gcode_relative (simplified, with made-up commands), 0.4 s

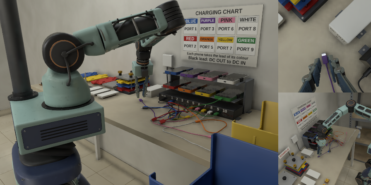R 496 384 46, 8 28 -96, 97 -26 0, 22. Base. Camera -117 -689 417, 47 84 -28, 87 -50 -3

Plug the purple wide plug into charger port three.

G91 G1 X0.2 Y0.3 Z-20.2 A0.1 B0.0 C-0.6 S0.0
